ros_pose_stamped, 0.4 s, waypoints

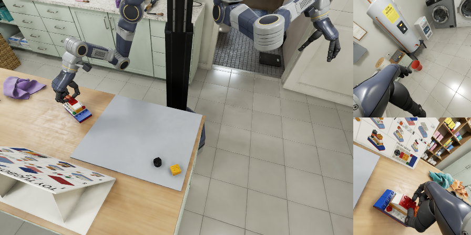R 393 -477 73, 3 -2 -100, 79 -61 4, 11, tips 17 28 107, 18 64 108, 6 44 65, -10 42 58, -22 41 53. L 242 589 261, 0 0 -100, -62 -78 -1, 96, tips 15 12 123, 21 -106 124, 4 -106 125, -13 -107 122, -28 -104 102. Base. Camera 1008 10 702, -65 0 -76, -3 100 2
right_pose: {position: {x: 0.3932, y: -0.4774, z: 0.0733}, orientation: {x: 0.897, y: 0.442, z: 0.008, w: 0.016}}
right_gripper: {position: 0.0110}
right_thumb: {thumb_x: 0.0174, thumb_y: 0.0281, thumb_z: 0.1069}
right_index: {index_x: 0.0178, index_y: 0.0639, index_z: 0.1083}
right_middle: {middle_x: 0.0062, middle_y: 0.0443, middle_z: 0.0648}
right_ring: {ring_x: -0.0101, ring_y: 0.0419, ring_z: 0.0579}
right_little: {little_x: -0.0218, little_y: 0.0414, little_z: 0.0526}
left_pose: {position: {x: 0.2416, y: 0.5893, z: 0.2609}, orientation: {x: -0.944, y: 0.330, z: -0.001, w: 0.002}}
left_gripper: {position: 0.0960}
left_thumb: {thumb_x: 0.0151, thumb_y: 0.0120, thumb_z: 0.1231}
left_index: {index_x: 0.0211, index_y: -0.1057, index_z: 0.1242}
left_middle: {middle_x: 0.0040, middle_y: -0.1062, middle_z: 0.1253}
left_ring: {ring_x: -0.0125, ring_y: -0.1069, ring_z: 0.1215}
left_little: {little_x: -0.0281, little_y: -0.1044, little_z: 0.1022}
base: {forward: 0.0000, left: 0.0000, turn_left: 0.000}

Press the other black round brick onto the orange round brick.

right_pose: {position: {x: 0.3934, y: -0.4778, z: 0.0990}, orientation: {x: 0.897, y: 0.442, z: 0.009, w: 0.016}}
right_gripper: {position: 0.0126}
right_thumb: {thumb_x: 0.0174, thumb_y: 0.0280, thumb_z: 0.1067}
right_index: {index_x: 0.0178, index_y: 0.0669, index_z: 0.1083}
right_middle: {middle_x: 0.0062, middle_y: 0.0443, middle_z: 0.0710}
right_ring: {ring_x: -0.0101, ring_y: 0.0419, ring_z: 0.0599}
right_little: {little_x: -0.0219, little_y: 0.0404, little_z: 0.0558}
left_pose: {position: {x: 0.2418, y: 0.5895, z: 0.2606}, orientation: {x: -0.944, y: 0.330, z: -0.001, w: 0.002}}
base: {forward: -0.0001, left: -0.0001, turn_left: 0.000}
